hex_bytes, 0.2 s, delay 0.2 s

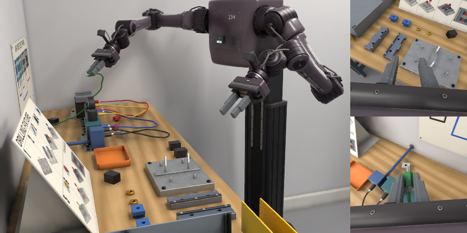R -345 245 1625, -51 56 -66, -79 0 61, 15. L 145 299 1126, -66 58 -49, -60 0 80, 34. Base. Camera 1358, -1 26 96, 100 4 0

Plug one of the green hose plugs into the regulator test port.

7FE7FF7EE800800800FFF7FE8037EE800800800AFD7058127FB
